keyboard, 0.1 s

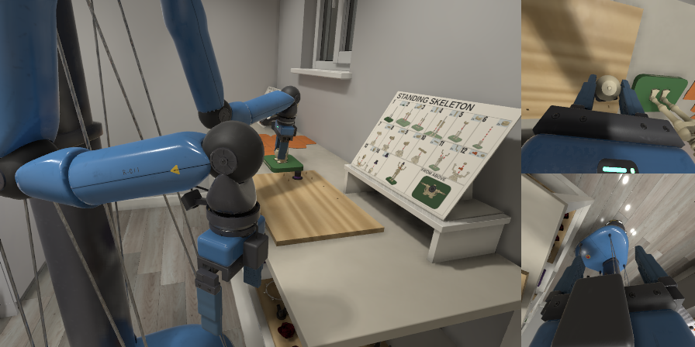R -33 327 349, -1 100 0, -49 0 -87, 94. L 82 339 1129, -11 99 12, -20 -14 97, 42. Base. Camera 466, 1 35 94, 100 -2 0

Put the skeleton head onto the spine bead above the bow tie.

L> d2 r8 w10 k1 q7 l2 x10
